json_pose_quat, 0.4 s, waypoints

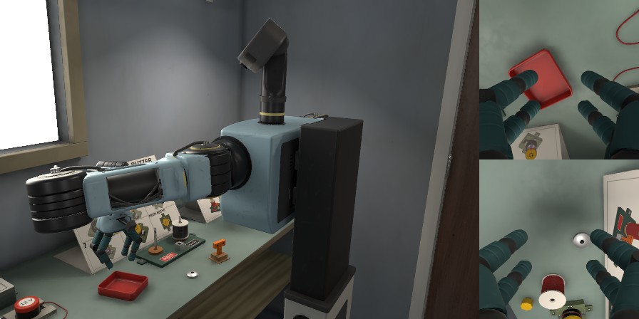R 382 -352 120, 0 1 -100, 98 -18 0, 61, tips 19 -39 131, 19 39 131, -19 38 131, -19 -39 131. L 351 243 131, 0 0 -100, 23 97 0, 42, tips 18 29 131, 19 -29 131, -19 -29 131, -19 29 131. Base. Camera -380 835 622, 51 -82 -24, -84 -53 3
{"right": {"position": [0.382, -0.352, 0.120], "rotation": [0.002, -0.768, -0.640, -0.004], "gripper": 0.061, "thumb": [0.019, -0.039, 0.131], "index": [0.019, 0.039, 0.131], "middle": [-0.019, 0.038, 0.131], "ring": [-0.019, -0.039, 0.131]}, "left": {"position": [0.351, 0.243, 0.131], "rotation": [0.000, -0.116, -0.993, 0.000], "gripper": 0.042, "thumb": [0.018, 0.029, 0.131], "index": [0.019, -0.029, 0.131], "middle": [-0.019, -0.029, 0.131], "ring": [-0.019, 0.029, 0.131]}, "base": [0.000, 0.000, 0.000]}

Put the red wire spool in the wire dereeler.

{"right": {"position": [0.338, -0.507, 0.088], "rotation": [-0.001, -0.876, -0.482, 0.001], "gripper": 0.062, "middle": [-0.019, 0.039, 0.131]}, "left": {"rotation": [0.000, -0.116, -0.993, -0.001], "thumb": [0.018, 0.030, 0.131]}}
